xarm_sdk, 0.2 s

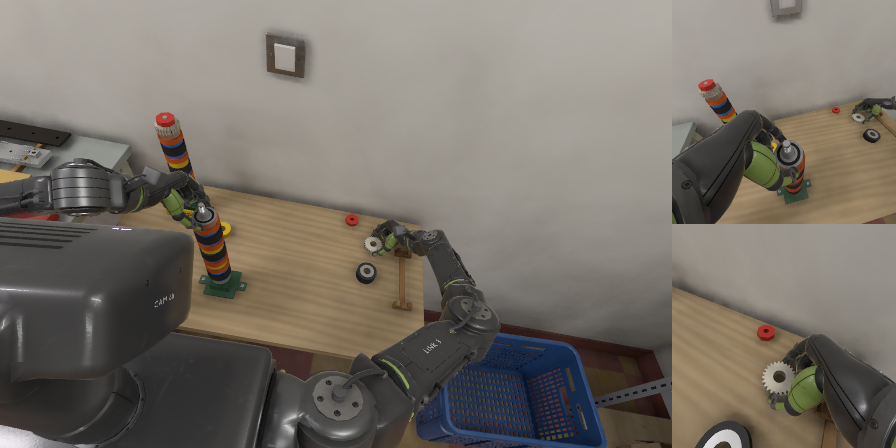R 590 -334 17, -7 50 -86, 99 12 0, 32, tips 15 14 124, 15 78 126, 6 45 63, -10 41 57, -22 41 51. L 391 71 298, 3 -50 -87, -100 -7 1, 27, tips 15 -18 124, 15 -73 125, 7 -45 62, -11 -43 56, -22 -41 51. Base. Camera -17 -174 868, 61 -3 -79, 11 -99 13
right.set_servo_cartesian([589.6, -333.8, 16.7, -179.8, -30.5, 97.0])
right.set_gripper_position(285)
right.move_thumb(15.2, 14.0, 124.4)
right.move_index(15.1, 77.9, 125.6)
right.move_middle(6.4, 44.6, 62.7)
right.move_ring(-10.0, 41.1, 56.8)
right.move_little(-21.6, 41.3, 51.4)
left.set_servo_cartesian([390.6, 70.9, 297.9, 179.6, -29.7, -86.0])
left.set_gripper_position(235)
left.move_thumb(14.5, -17.6, 124.4)
left.move_index(14.8, -73.0, 125.4)
left.move_middle(6.7, -45.2, 62.5)
left.move_ring(-10.6, -42.9, 55.7)
left.move_little(-21.8, -41.4, 50.7)
base.move(0.0, 0.0, 0.0)

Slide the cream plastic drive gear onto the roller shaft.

right.set_servo_cartesian([587.3, -329.1, 35.1, -179.7, -30.6, 97.8])
right.set_gripper_position(152)
right.move_thumb(16.1, 28.5, 122.1)
right.move_index(16.6, 62.0, 123.4)
right.move_middle(6.4, 45.0, 62.3)
right.move_ring(-10.6, 41.6, 56.5)
right.move_little(-21.2, 40.9, 51.3)
left.set_servo_cartesian([391.4, 71.1, 298.1, 179.6, -29.7, -86.0])
left.set_gripper_position(246)
left.move_thumb(14.0, -15.6, 124.4)
left.move_index(14.3, -75.1, 125.4)
left.move_middle(6.7, -44.4, 63.0)
left.move_ring(-10.8, -43.2, 55.2)
left.move_little(-21.3, -41.4, 50.7)
